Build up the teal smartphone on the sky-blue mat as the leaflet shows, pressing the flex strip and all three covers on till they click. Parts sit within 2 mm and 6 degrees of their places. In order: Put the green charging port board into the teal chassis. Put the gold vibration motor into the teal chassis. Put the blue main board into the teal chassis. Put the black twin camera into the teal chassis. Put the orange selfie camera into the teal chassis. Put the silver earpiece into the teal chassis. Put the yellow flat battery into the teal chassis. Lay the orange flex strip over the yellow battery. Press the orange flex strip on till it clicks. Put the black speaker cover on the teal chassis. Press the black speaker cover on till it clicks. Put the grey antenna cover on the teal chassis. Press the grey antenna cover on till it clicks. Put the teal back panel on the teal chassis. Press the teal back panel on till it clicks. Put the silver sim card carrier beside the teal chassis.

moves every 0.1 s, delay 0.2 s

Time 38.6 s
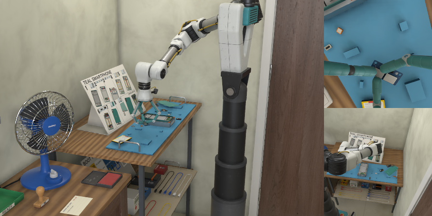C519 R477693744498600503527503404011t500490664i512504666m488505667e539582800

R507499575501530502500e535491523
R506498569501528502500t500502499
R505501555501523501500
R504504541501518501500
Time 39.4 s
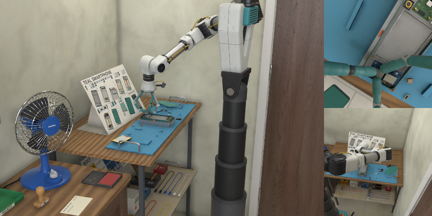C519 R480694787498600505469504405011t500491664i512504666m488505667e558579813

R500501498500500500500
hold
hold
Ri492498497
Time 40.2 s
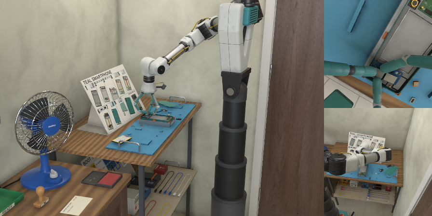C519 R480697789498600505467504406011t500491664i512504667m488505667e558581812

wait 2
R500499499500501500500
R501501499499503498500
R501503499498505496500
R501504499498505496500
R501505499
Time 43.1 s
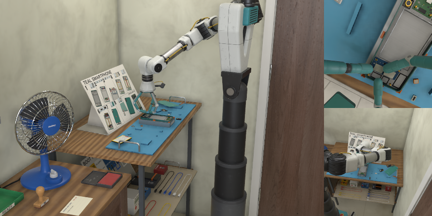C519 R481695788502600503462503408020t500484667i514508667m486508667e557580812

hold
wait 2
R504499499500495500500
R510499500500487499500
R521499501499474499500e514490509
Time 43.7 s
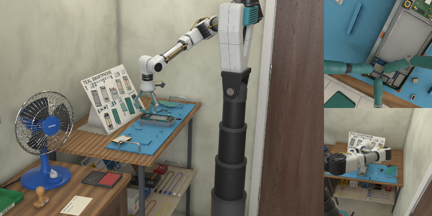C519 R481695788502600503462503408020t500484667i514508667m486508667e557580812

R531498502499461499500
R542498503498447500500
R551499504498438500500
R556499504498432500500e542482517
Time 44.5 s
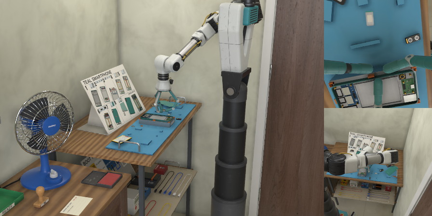C519 R503695791500600501557501418020t500484667i514508667m486508667e574572820

R532511501499459500500
R520515500499474500500e514507500
R510514500500486500500e509512498
R504510499
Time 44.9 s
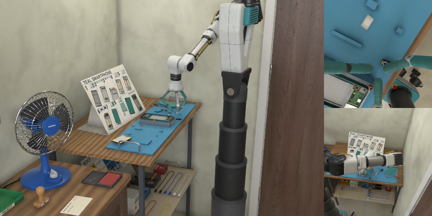C519 R518696793499600500595501469020t500484667i514508667m486508667e584568823

hold
R501501498
hold
hold
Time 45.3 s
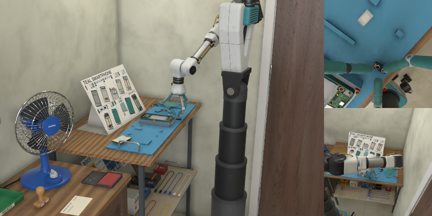C519 R521701793500600500598500481020t500484667i514508667m486508667e586571822

R500500499
R500502499
R500504499
R500505498
R500505498
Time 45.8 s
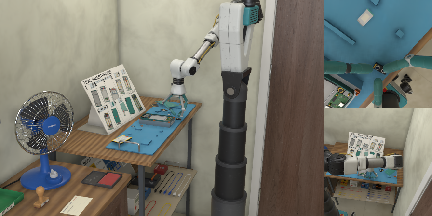C519 R520701793499600500598501480020t500484667i514508667m486508667e586571822

R500505498
R501505499
R501505499
R501505499
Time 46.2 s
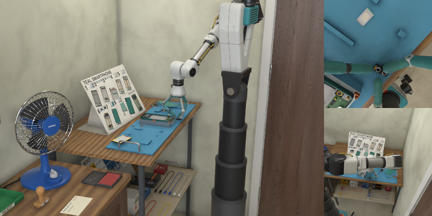C519 R520703793500600500598500480020t500484667i514508667m486508667e585573822

R500505498
R500504499
R500502499
hold
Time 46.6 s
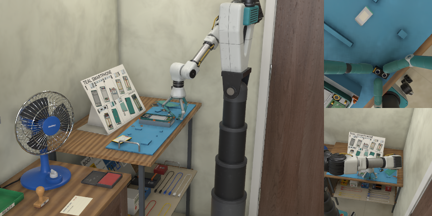C519 R520705793500600500598500480020t500484667i514508667m486508667e585574822

hold
Rt500504500i496498500m504498500
hold
Rt500505500m504497500
Rt500504500i500500501m499500500
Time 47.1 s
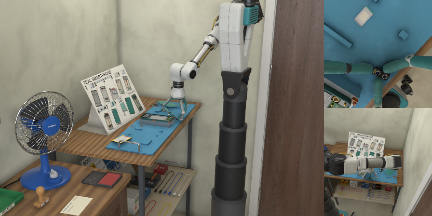C519 R520706793500600500598501480018t500485667i513508667m487508667e584574821

Rt500504500i500501500m500500499
Rt500501499i497499498m503499498
Rt500502498i494496497m507496497
Rt500505497i491495496m510495496
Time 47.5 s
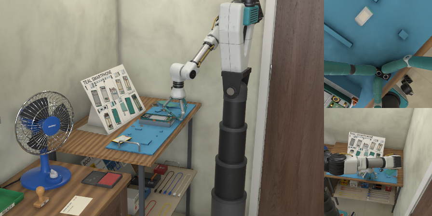C519 R520706793499600500598501480012t500491667i512507668m488506667e584574821

Ri491496496
hold
Rt500503498
hold
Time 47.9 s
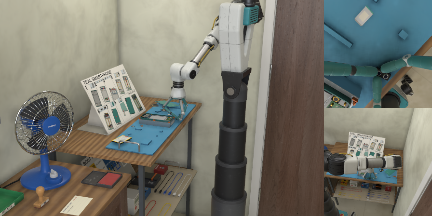C519 R520706793499600500598501480009t500493666i512505668m489505667e584574821

hold
R500494498
R500487498
R498476498500505500500
R494468497500513500500
R489469495499526499500
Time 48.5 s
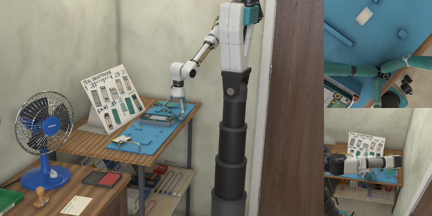C519 R520704793500600500598500480009t500493665i512505668m489505668e585573822

R483476492499539499500
R477485490499551499500
R472492489499560499500e484509496
R470497488499565499500e481512495
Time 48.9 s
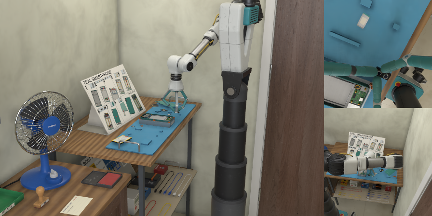C519 R516695791500600499587500450009t500493665i512505668m489505668e586571822

R468498487498568499500e481513494
R468499487498569499500e481515493
R468499487498569499500e481515492
R468499487499569499500
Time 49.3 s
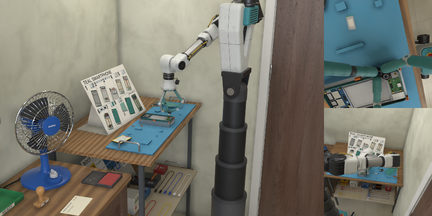C519 R505694787500600497521497402009t500493665i512505668m489505668e578576820

R468499487499568498500
R469499487498568498500i490497495m510496494
R469499487498569498500
R469499488498569498500e481516488
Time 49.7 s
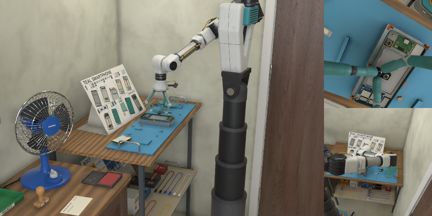C519 R495694783499600496454496411009t500493665i512505668m489505668e573580817

R469499487498568497500e480515487
R469498488498566497500e480514487
R472499488498562497500e483515487
R478499491498551498500e487513489
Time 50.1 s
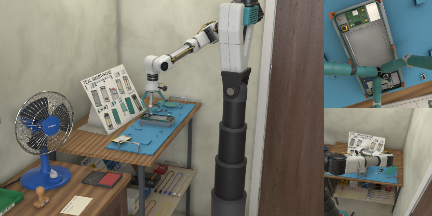C519 R485694780499600494405497470009t500493665i512505668m489505668e566586813

R484499493499539499500e491509492
R491502495499524499500e494507494
R496505497500513500500
R498505498500505500500
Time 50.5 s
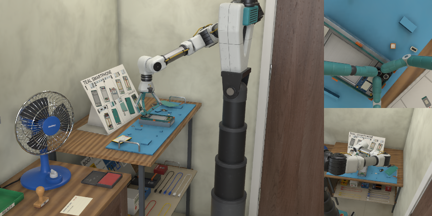C519 R477694777498600493403500526009t500493665i512505668m489504668e561590809

hold
Rt500502499
hold
hold
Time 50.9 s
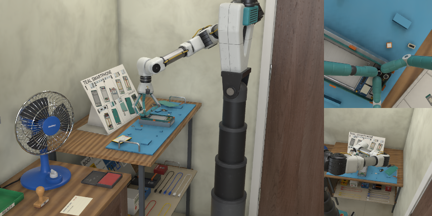C519 R476696776498600493406500533009t500493665i512505668m489504668e560592808

R501500499500500501500
R502501499500499502500
R502503499500498503500
R502503499501498504500
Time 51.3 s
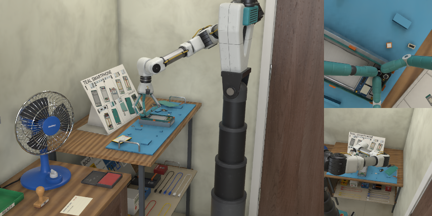C519 R476696776497600493406500533009t500493665i512505668m489504668e560592808

R502504499501498504500
R501504498
R501503499
hold
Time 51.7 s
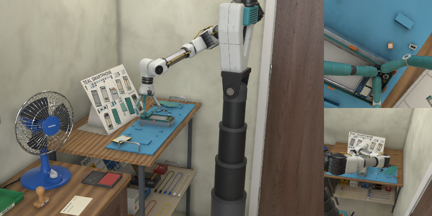C519 R477698777494600494405496531009t500493665i512505668m489504668e563593809

Rt500502500i490498495m511497494
hold
hold
Rt500501499i495499498m506499497
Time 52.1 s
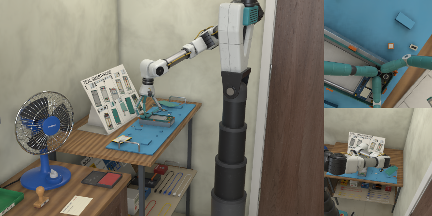C519 R477698777493600494405495531009t500493666i512505668m489504668e563593808

R500499498t500500499i499500500m500500501
Rt500499499i501500500m499501500
Rt500498500i502501500m498501500
Rt500497501i503502500m498502500
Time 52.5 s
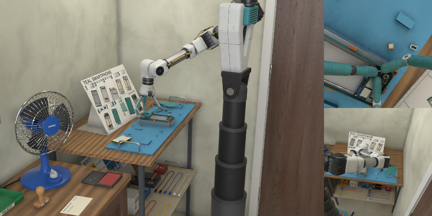C519 R477698777493600494405495531009t500493665i512505668m488504668e563593808

Rt500496500i503502500m497502500
Ri503502500m498501500
Rt500498500
Rt500497501i500501500
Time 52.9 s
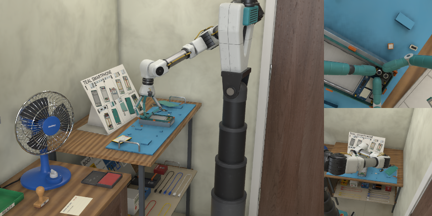C519 R477698776493600494405495531017t500489666i515507668m486506668e563593808

Ri498500500m501501500
R501496499t500497502
R501491499t500498501
R500488499m500501500
R500488499
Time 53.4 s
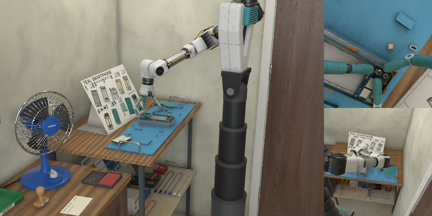C519 R477698776493600494405495531019t500485667i515508668m486507668e563593808

R500490499
hold
hold
hold
